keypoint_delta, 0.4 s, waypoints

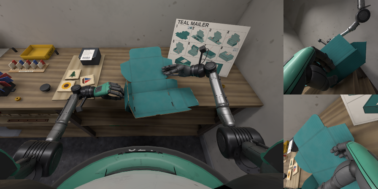R 137 458 476, -97 21 -13, -1 49 87, 92, tips 15 -7 124, 21 100 125, 4 100 125, -13 100 122, -27 98 105. L -116 520 339, 79 61 2, -61 79 -2, 14, tips 15 -32 124, 21 -61 125, 4 -62 125, -13 -62 122, -28 -64 110. Base. Head -1 55. Camera 1438, 0 82 57, 100 0 0

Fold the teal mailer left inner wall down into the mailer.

R477476448501525502500482520t500501500i500500500m500500500r500500500l500502499 L499500499504497501498504501t500500500i500499500m500500500l500499500 B500500500
